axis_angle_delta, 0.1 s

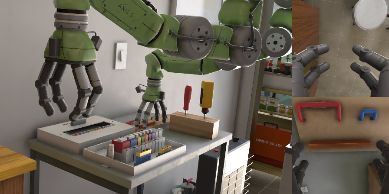R 555 -148 879, -1 0 -100, 0 -100 0, 123, tips 19 -70 147, 18 70 147, -18 69 147, -18 -70 147. L 207 643 1125, 0 0 -100, -99 -11 0, 39, tips 18 28 146, 18 -27 146, -18 -27 146, -18 28 147. Base. Camera -324 1145 1313, 57 -80 -21, -80 -59 8

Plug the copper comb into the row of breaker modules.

right position: 0.0 0.0 -0.8; rotation: -0.17 -0.99 -0.03 0.1; gripper: 12.4; thumb: 0.0 -0.1 0.0; index: 0.0 0.0 0.0; middle: 0.0 0.0 0.0; ring: 0.0 0.0 0.0
left position: 0.0 0.0 0.0; gripper: 3.8; thumb: 0.0 0.0 0.0; index: 0.0 0.0 0.0; middle: 0.0 0.0 0.0; ring: 0.0 0.0 0.0
base: 0.0 0.0 0.0
